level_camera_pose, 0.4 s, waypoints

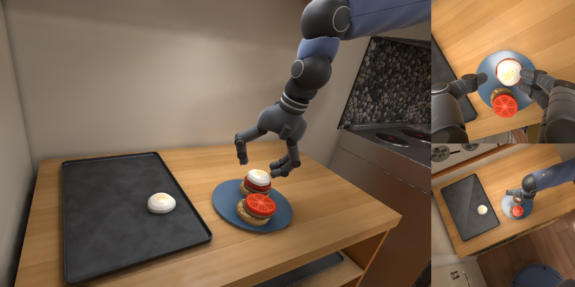R 160 302 571, -15 97 21, 99 16 -3, 61, tips 0 -43 169, 15 41 170, -15 41 170. Base. Camera 1282, 6 41 91, 99 -14 0
R540576393485597521599516497061t500500500i500500500m500500500 B500500500

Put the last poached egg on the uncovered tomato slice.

R522567385481595526598520498062m500500501
